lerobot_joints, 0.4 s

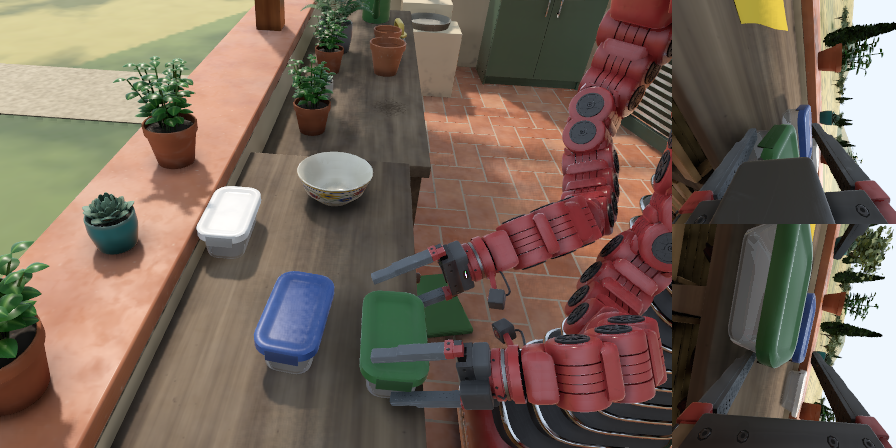R joints -43 12 -18 19 -74 -20 132, 587 317 62, 90 24 -38, 36 10 93, 80. L joints 71 7 -13 27 41 -34 35, 582 479 64, 92 -13 -38, 37 -6 93, 80. Torso joints 667. Camera 638 890 632, 5 -80 -60, -100 -9 3
{"right_j1.pos": -43.1, "right_j2.pos": 12.2, "right_j3.pos": -18.2, "right_j4.pos": 18.5, "right_j5.pos": -73.9, "right_j6.pos": -19.6, "right_j7.pos": 131.6, "right_grip.pos": 100, "left_j1.pos": 70.6, "left_j2.pos": 6.9, "left_j3.pos": -12.6, "left_j4.pos": 27.1, "left_j5.pos": 41.2, "left_j6.pos": -33.8, "left_j7.pos": 34.8, "left_grip.pos": 100, "t1.pos": 667.4}

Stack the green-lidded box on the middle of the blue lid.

{"right_j1.pos": -42.7, "right_j2.pos": 12.5, "right_j3.pos": -18.9, "right_j4.pos": 18.8, "right_j5.pos": -73.1, "right_j6.pos": -19.8, "right_j7.pos": 129.4, "right_grip.pos": 100, "left_j1.pos": 70.0, "left_j2.pos": 7.3, "left_j3.pos": -13.2, "left_j4.pos": 27.5, "left_j5.pos": 40.2, "left_j6.pos": -34.5, "left_j7.pos": 37.1, "left_grip.pos": 100, "t1.pos": 667.4}
